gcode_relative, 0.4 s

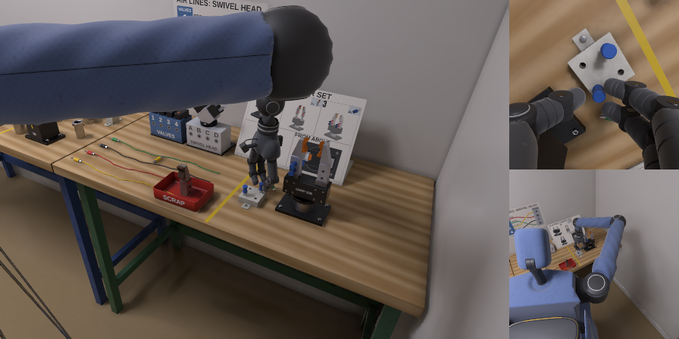R 840 -133 67, 0 3 -100, 17 98 3, 20, tips 0 -22 177, 15 20 178, -15 21 178. Base. Camera 280 -813 673, 51 67 -54, 81 -58 5

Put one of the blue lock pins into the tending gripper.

G91 G1 X0.2 Y0.2 Z-7.0 A0.0 B0.0 C0.0 S19.9
